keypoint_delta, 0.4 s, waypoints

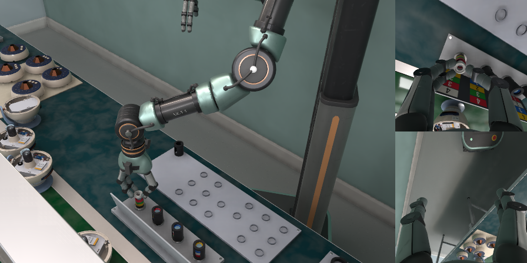R -20 627 1512, 0 100 0, -23 0 -97, 126, tips 0 -75 146, 12 74 147, -12 74 147. L -156 829 811, 0 100 0, 93 0 -36, 16, tips 0 17 145, 12 -17 147, -12 -17 146. Base. Camera 893, 0 61 79, 100 -1 0

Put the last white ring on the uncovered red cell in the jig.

R500500500500500500500500500 L501505502496501501504501498t500498499i500502500m500501500 B500500500
